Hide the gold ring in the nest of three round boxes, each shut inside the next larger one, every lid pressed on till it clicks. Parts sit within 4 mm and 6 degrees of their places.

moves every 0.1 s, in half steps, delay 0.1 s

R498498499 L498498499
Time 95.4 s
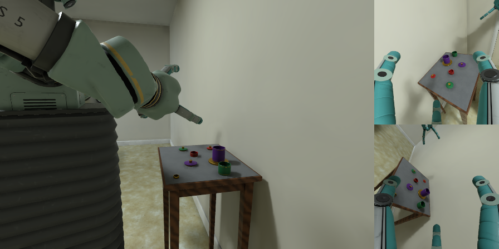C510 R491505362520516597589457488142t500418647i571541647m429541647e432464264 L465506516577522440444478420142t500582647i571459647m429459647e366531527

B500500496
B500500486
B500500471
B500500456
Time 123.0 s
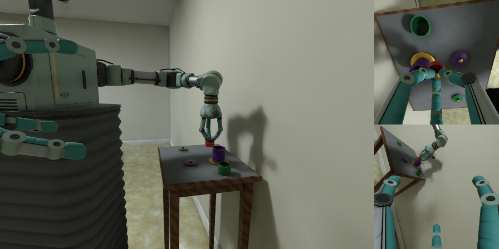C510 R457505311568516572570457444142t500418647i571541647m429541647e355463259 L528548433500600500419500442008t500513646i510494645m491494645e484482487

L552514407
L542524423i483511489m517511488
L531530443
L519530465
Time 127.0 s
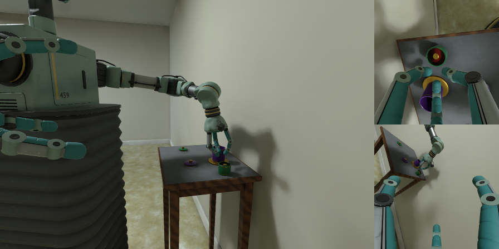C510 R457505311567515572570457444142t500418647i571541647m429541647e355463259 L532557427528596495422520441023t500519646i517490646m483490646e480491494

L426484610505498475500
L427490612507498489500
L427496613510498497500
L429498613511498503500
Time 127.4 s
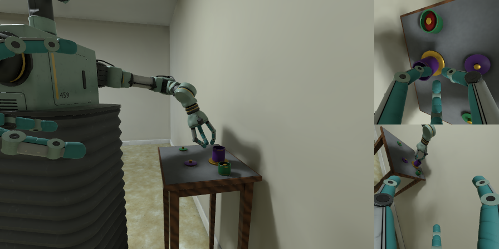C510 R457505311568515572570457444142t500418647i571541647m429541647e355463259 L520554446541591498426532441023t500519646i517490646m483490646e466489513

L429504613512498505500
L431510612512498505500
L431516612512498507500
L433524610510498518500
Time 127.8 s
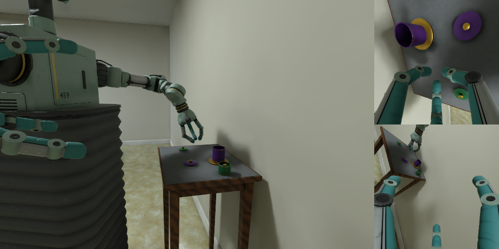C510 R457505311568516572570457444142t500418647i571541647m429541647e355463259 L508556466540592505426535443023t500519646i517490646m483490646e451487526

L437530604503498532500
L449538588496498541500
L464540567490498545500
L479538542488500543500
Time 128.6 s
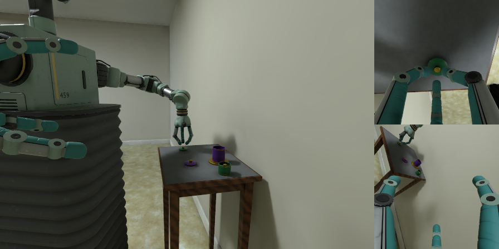C510 R457505311568516572570457444142t500418647i571541647m429541647e355463259 L495567488501600500419500441023t500519646i517490646m483490646e443487531

hold
hold
hold
hold
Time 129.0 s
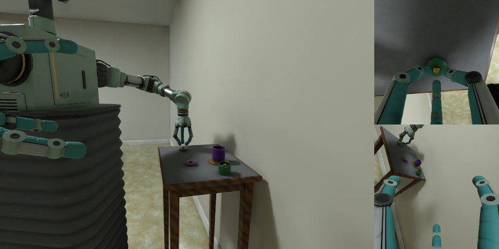C510 R457505311568516572570457444142t500418647i571541647m429541647e355463259 L495567488500600500419500441023t500519646i517490646m483490646e443487531

hold
L498498499
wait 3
L500506500501500502500
L500514500t500501500
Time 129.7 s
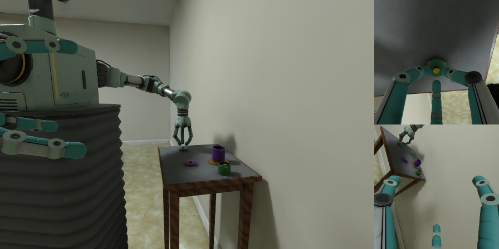C510 R457505311568516572570457444142t500418647i571541647m429541647e355463259 L495568488500600500419500441023t500519646i517490646m483490646e443487531

L498526501t500497499i495503498m505503498
L498528501t500498500i497501500m502501500
L498524501t500497501i497502501m503502501
L498514501t500497501i498501501m502501501
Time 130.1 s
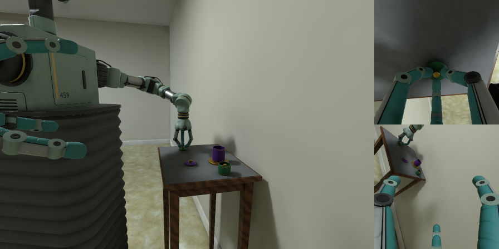C510 R457505311568516572570457444142t500418647i571541647m429541647e355463259 L495572488499600500419499441018t500517646i514492646m486492646e445489530

Lt500496500i496502500m503502500
Lt500495500i495502500m505502500
Lt500495500
Lt500501500i496503500m501500500
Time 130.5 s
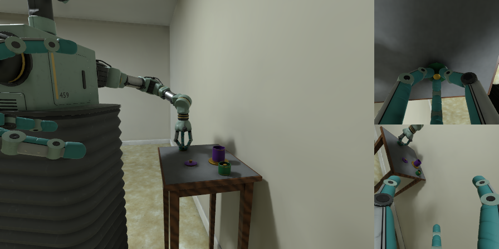C510 R457505311568515572570457444142t500418647i571541647m429541647e355463259 L495573488500600500419500441011t500514647i511493647m488493647e445489530

L498498501t500496498i495503497m505503497
L498494501t500490494i488508492m513508492
L496480501t500484491i482511487m520511487
L498466499501500498500t500484491i482511487m520511487
L502448491505500488500
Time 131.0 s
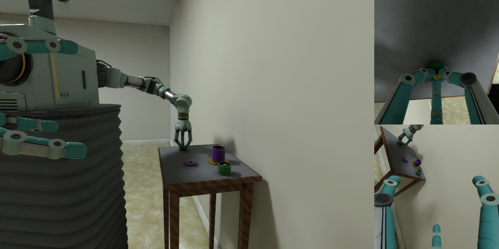C510 R457505311568516572570457444142t500418647i571541647m429541647e355463259 L495571488499600500419499441008t500513646i509495646m489493646e444488530

L508438479508500477500m519512487
L520432456511500466500i483510488
L534434433509500460500
L547444413508502456500
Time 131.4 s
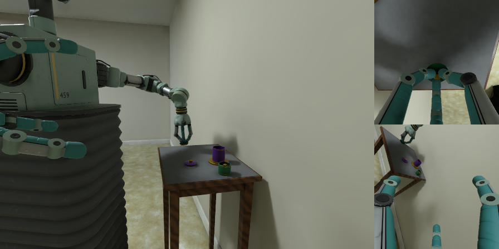C510 R457505311568516572570457444142t500418647i571541647m429541647e355463259 L498561483514599505420514442008t500513646i509495645m489493646e444486530

L554456402504502457500
L557466397498502465500
L558472395493502477500
L560480394490502488500
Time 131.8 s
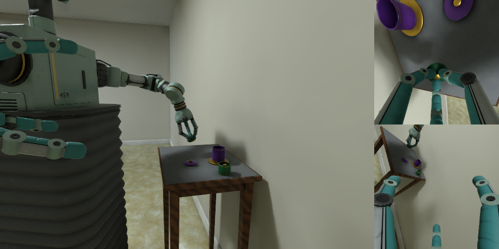C510 R457505311568516572570457444142t500418647i571541647m429541647e355463259 L508553466537593506425533443008t500513646i509495645m489493646e456487523

L562484394488502493500i483510489m518513487
L563490396488502495500
L561494396489502497500
L561498396490502501500
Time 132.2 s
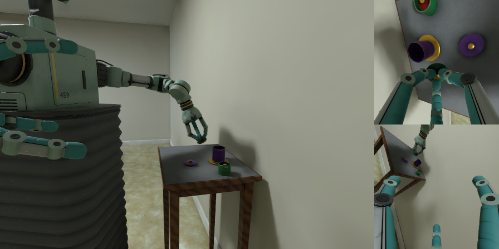C510 R457505311568516572570457444142t500418647i571541647m429541647e355463259 L520551447541591499426533441008t500513646i509495646m489494646e469488510

L563504396492502507500
L563510398495502518500
L562514400497502532500
L554518415501502539500
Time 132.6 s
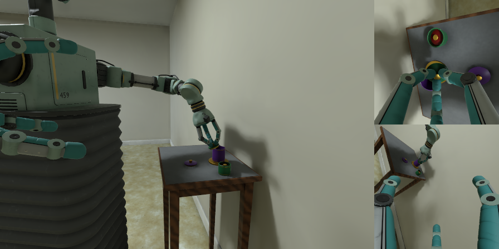C510 R457505311568516572570457444142t500418647i571541647m429541647e355463259 L531553428535594495423525441008t500513646i509494646m489494646e481490491

L544522431504500543500
L529524456507500544500
L517522474508500539500
L508512491506500527500
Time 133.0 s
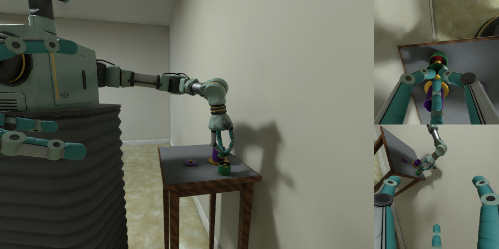C510 R457505311568516572570457443142t500418647i571541647m429541647e355463259 L537557417512599498419508441008t500513646i509494646m489494646e488489474

hold
L499498502501500502500
hold
L499498502
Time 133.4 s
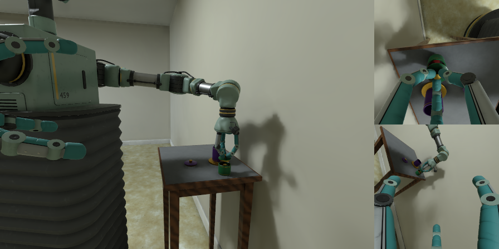C510 R457505311568516572570457444142t500418647i571541647m429541647e355463259 L538559415500600500419500442008t500513646i509494646m489494646e490489466

hold
L501502502
L498508501i484511489m518514487
L498512501
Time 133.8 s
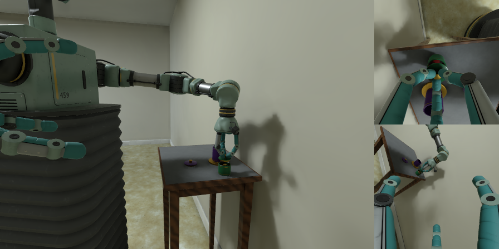C510 R457505311568515572570457443142t500418647i571541647m429541647e355463259 L538559415500600500419500442008t500513646i509494646m489494646e490489466

L499512502
L499510502
L499510502
L498510501
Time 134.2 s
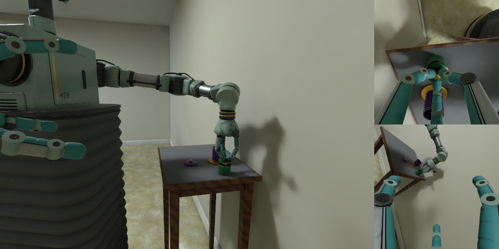C510 R457505311568516572570457444142t500418647i571541647m429541647e355463259 L538561415500600500419500442008t500513646i509495646m489495646e490491465

L499512502
L497512503
L497512503
L497512503
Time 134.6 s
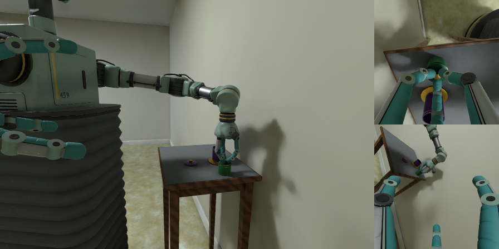C510 R457505311568516572570457444142t500418647i571541647m429541647e355463259 L538564415500600500419500442008t500513646i509494646m489495646e489492465

L499514502
L499518502
L499522502
L498524501
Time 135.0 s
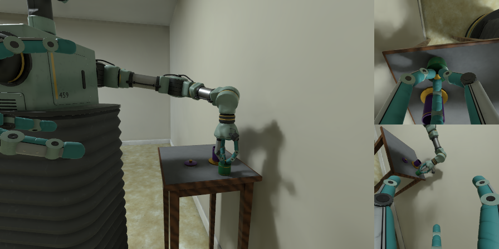C510 R456505311568515572570457444142t500418647i571541647m429541647e355463259 L538564415500600500419500442008t500513646i509494646m489495646e489493465

L501500502i482511488m519510488
L499500502
hold
hold
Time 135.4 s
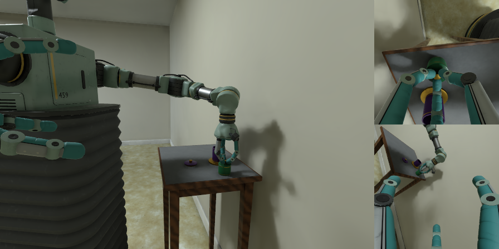C510 R457506311568516572570457443142t500418647i571541647m429541647e355464259 L538564415500600500419500442008t500513646i509494646m489494646e489492464

hold
hold
hold
L497494503
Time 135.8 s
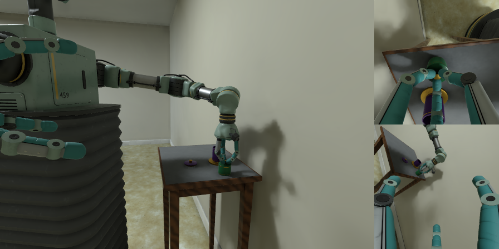C510 R457505311568515572570457444142t500418647i571541647m429541647e355463259 L538564415500600500419500442008t500513646i509494646m489494646e489493465

L496488501
L496478501
L497468503
L497454505
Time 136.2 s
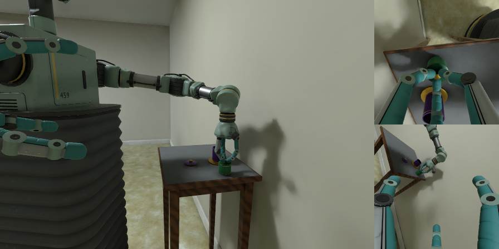C510 R457505311568516572570457444142t500418647i571541647m429541647e355463259 L538562415500600500419500442008t500513646i509494646m489494646e490491465

L497442511
L497428524
L496422543
L497424566
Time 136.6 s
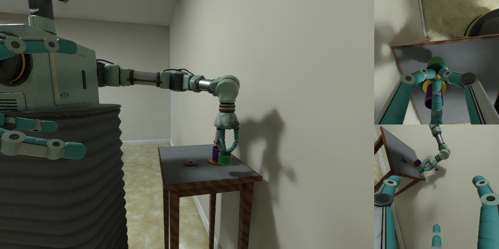C510 R457505311568515572570457443142t500418647i571541647m429541647e355463259 L538551419500600500419500442008t500513646i509494646m489494646e489484470

L495434583
L494450598m518512488
L493466602
L494482592
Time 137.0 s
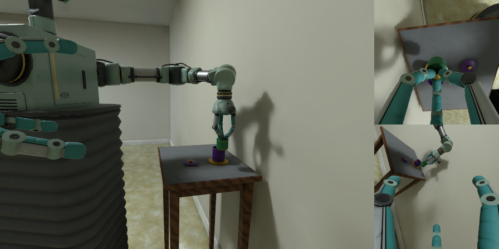C510 R457505311568515572570457444142t500418647i571541647m429541647e355463259 L538542434500600500419500442008t500513646i509494646m489494646e486477482

L496496576
L497504553
L496508537
L497506518
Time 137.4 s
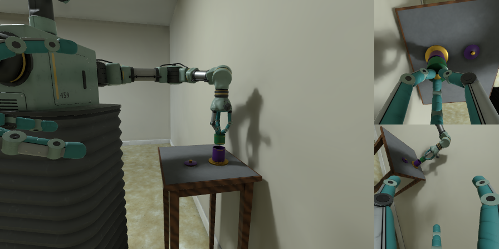C510 R457505311568516572570457444142t500418647i571541647m429541647e355463259 L537542445500600500419500442008t500513646i509494646m489495646e483477489

L497502509
hold
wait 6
L499504502t500488494i487509491m515510491
L499510502t500490496i490507494m512508493
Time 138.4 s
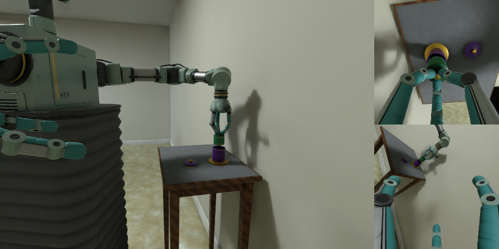C510 R457505311568516572570457444142t500418647i571541647m429541647e355463259 L537543446500600500419500442008t500513646i509494646m489495646e482477490

L499516502t500491496i492506495m510507494
L499516502t500492497i494505496m508506495
L499516502t500493497i494504497m507505496
L499516502i495504497m506505496
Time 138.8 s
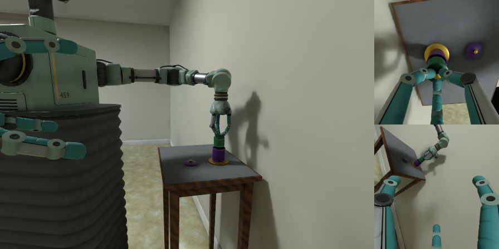C510 R457505311568516572570457444142t500418647i571541647m429541647e355463259 L537546446500600500419500442009t500514647i510494646m488495646e482479490

L498520501t500494497m506505497
L499524502i496503497m506504497e501526496
L497532503m505504497
L497538503i496503498
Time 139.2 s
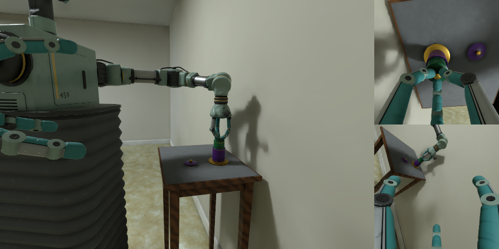C510 R457505311568515572570457444142t500418647i571541647m429541647e355463259 L538550446500600500419500442010t500514647i510494646m488494646e483483490

L497540503i496503498
L498536501t500495498
L498528501
L498520501t500496498i497502498m504503498
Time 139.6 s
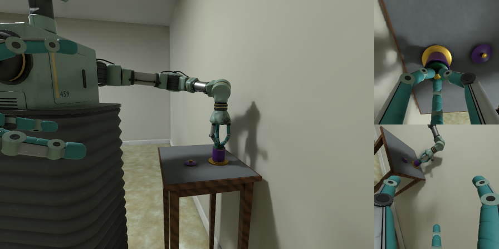C510 R457505311568516572570457444142t500418647i571541647m429541647e355463259 L538557446500600500419500442010t500514647i510494646m488494646e483487489

L497512503t500499499i499501499m501501499
L497506503t500501500i501500500m499500500
Lt500502500i502499500m498499500
L499498502t500503500i503498500m497498500
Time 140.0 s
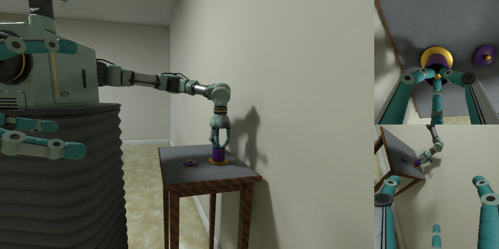C510 R457505311568516572570457444142t500418647i571541647m429541647e355463259 L537560446500600500419500442012t500515647i511493646m487494646e483488489

hold
Lt500501500
Lm497498501
hold
Li502499501m497498501
L499494502m496498501
L499488502
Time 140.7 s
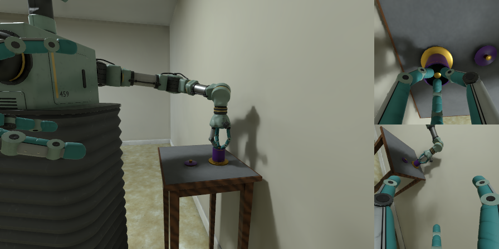C510 R457505311568516572570457443142t500418647i571541647m429541647e355463259 L537560446500600500419500442016t500517647i513492646m486493646e483488489

L494480502498500494500t500501500i504498501m495497502
L484474501499500482500i502499500m497498501
L465472496499500469500t500502500i502499500m499499500
L442474488499500461500t500502500i502499500m501499500
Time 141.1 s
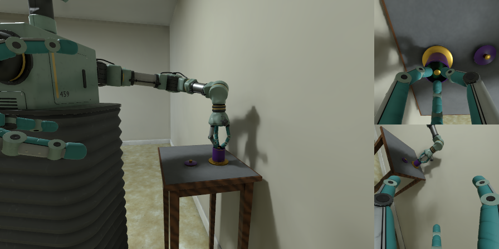C510 R457505311567516572570457444142t500418647i571541647m429541647e355463259 L536556446509600500419507442022t500518647i516491646m482491647e480487494

L417482481497500461500
L396494475495500468500
L385512472
L386528469497500497500
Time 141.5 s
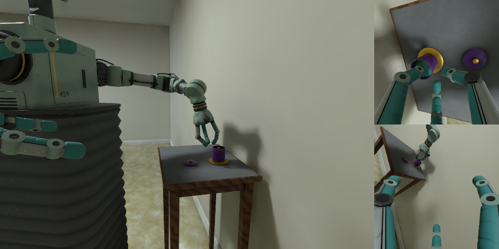C510 R457505311568515572570457444142t500418647i571541647m429541647e355463259 L520555442529596498422522441024t500520647i517490647m483490647e472488506

L405542474498500513500
L430552481500500527500
L457552490501500539500
L480544496505500544500
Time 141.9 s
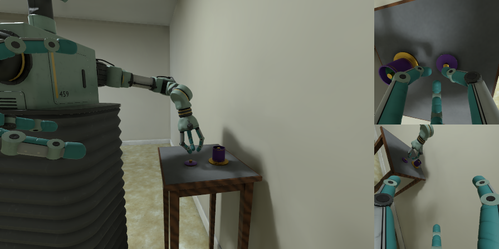C510 R457505311568516572570457444142t500418647i571541647m429541647e355463259 L506563438517599498420512441024t500520647i517490647m483490647e473492504

L491528498503500537500
L496512499502500522500
hold
hold
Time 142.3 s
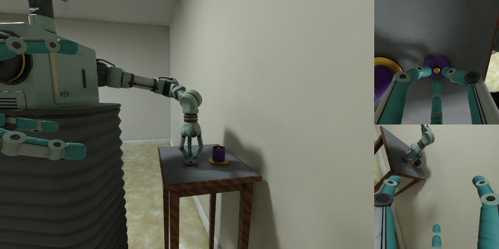C510 R457505311568516572570457443142t500418647i571541647m429541647e355463259 L505567438500600500419500441024t500520647i517490647m483490647e475493501

hold
hold
L501506502
L501516502t500499500i499501500m502501500
L499526502t500496499i495503498m506503498
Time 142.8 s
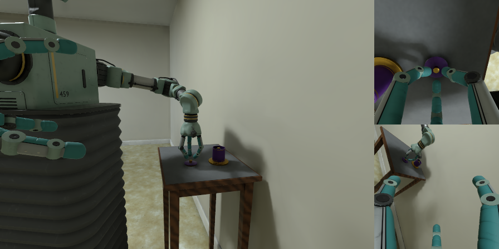C510 R457505311568515572570457444142t500418647i571541647m429541647e355463259 L505567438500600500419500441024t500520647i517490647m483490647e476493500

L499530502t500496500i497502500m504502500
L499522502t500495500i496502500m505503500
L499514502t500496501i497502501
Lt500495500i496502500m505503500
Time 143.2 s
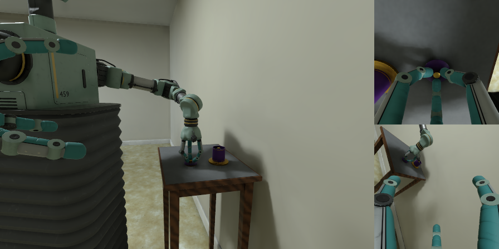C510 R457505311568516572570457444142t500418647i571541647m429541647e355463259 L505573438500600500419500441014t500515647i514492646m488493647e475496499

Lt500499500i496502500m505503500
Lt500496498i496502498m504503498
Lt500490495i488507493m512507493
L498498501t500484491i482511487m518510487
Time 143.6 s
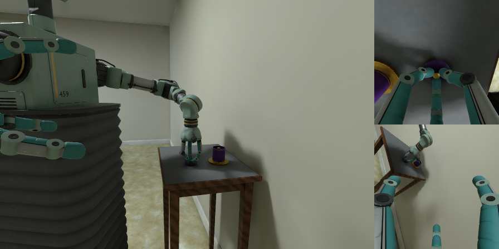C510 R457505311568515572570457444142t500418647i571541647m429541647e355463259 L505573438500600500419500441010t500514647i512493647m489494647e475496499

L498492501t500483491i480512486m519511486
L496480501
L497464503499500496500
L499448504497500489500i481512487m518510488
